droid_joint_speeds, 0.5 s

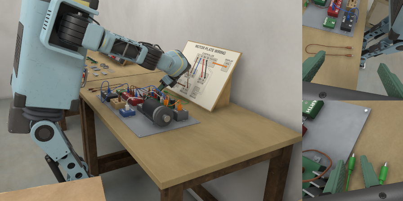R joints 82 -1 -82 31 -68 80 -102, 520 25 23, -38 52 -76, 82 58 -1, 30. L joints -26 55 61 130 123 -102 115, 212 380 250, 0 -70 -71, -100 -1 1, 99. Torso joints 484. Base. Camera -190 -1262 518, 43 83 -35, 89 -46 0

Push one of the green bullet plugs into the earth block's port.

[0.00, 0.00, 0.00, -0.01, 0.00, 0.00, -0.01, 0.86, 0.00, 0.00, 0.00, 0.00, 0.00, 0.00, 0.00, 0.10, 0.000, 0.000, 0.000, 0.000]
